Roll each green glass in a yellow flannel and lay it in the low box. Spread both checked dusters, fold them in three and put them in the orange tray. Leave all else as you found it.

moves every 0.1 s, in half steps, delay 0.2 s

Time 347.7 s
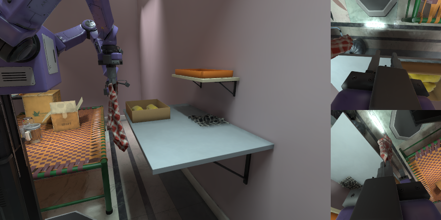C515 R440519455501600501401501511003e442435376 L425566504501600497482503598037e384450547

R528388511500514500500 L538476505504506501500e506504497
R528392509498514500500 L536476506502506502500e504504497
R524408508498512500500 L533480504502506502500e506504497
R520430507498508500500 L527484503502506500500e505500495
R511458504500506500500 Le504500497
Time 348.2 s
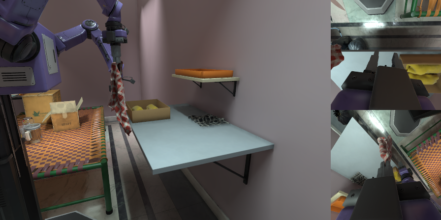C515 R446497457501600500402501520003e436430374 L432561505500600499487501599040e385451546

hold
L502498500
R500498500 L500498500
hold
hold
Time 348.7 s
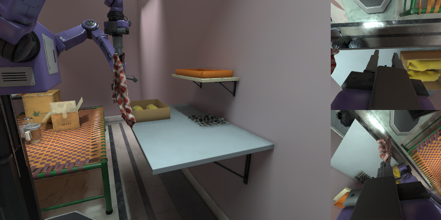C515 R448492458501600500403501523003e435429375 L434560505500600499489501599040e385451546

hold
hold
hold
hold
hold
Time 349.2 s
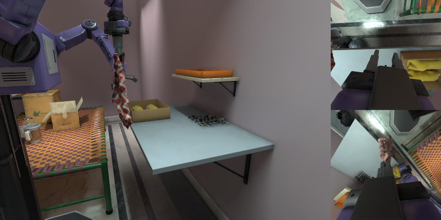C515 R448492458501600500403501523003e435429375 L434560505500600499489501599040e385451546

hold
hold
hold
hold
hold
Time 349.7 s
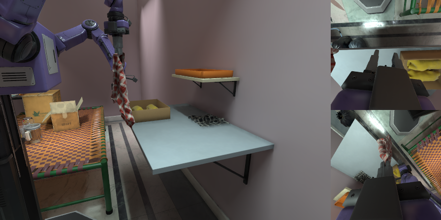C515 R448492458501600500403501523003e435429375 L434560505500600499489501599040e385451546

hold
hold
hold
hold
hold
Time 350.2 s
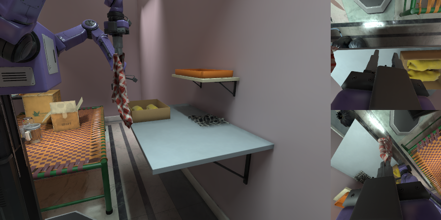C515 R448492458501600500403501523003e435429375 L434560505500600499489501599040e385451546

hold
hold
hold
hold
hold
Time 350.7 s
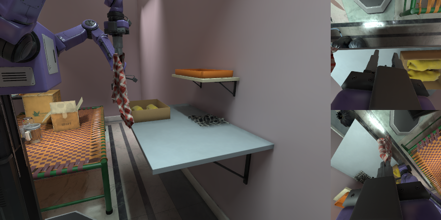C515 R448492458501600500403501523003e435429375 L434560505500600499489501599040e385451546

hold
hold
hold
hold
hold
